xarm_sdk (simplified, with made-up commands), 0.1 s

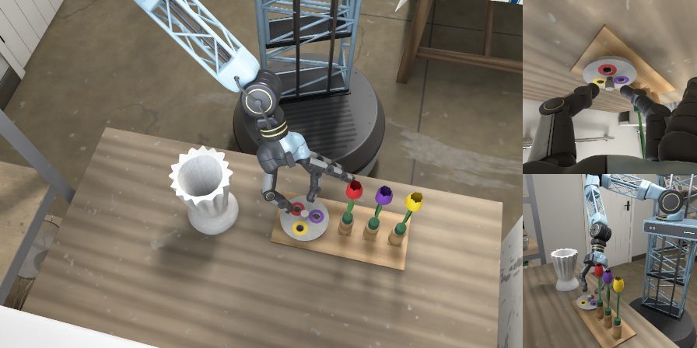R 635 -150 79, 54 19 -82, -29 96 4, 36, tips 0 -31 176, 30 125 157, 0 28 179, -30 125 157. Camera 1119 -236 1152, -47 1 -88, 13 99 -6
arm.set_servo_cartesian([634.9, -149.8, 79.4, 177.4, 35.1, -164.8])
arm.set_gripper_position(201)
arm.move_thumb(0.0, -30.8, 175.9)
arm.move_index(30.3, 125.0, 156.6)
arm.move_middle(0.0, 28.5, 178.5)
arm.move_ring(-30.3, 125.0, 156.6)

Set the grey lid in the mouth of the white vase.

arm.set_servo_cartesian([652.0, -143.0, 62.3, 177.5, 35.2, -164.8])
arm.set_gripper_position(122)
arm.move_thumb(0.0, -22.8, 174.0)
arm.move_index(30.3, 120.0, 160.6)
arm.move_middle(0.0, 16.5, 174.5)
arm.move_ring(-30.3, 120.0, 160.6)
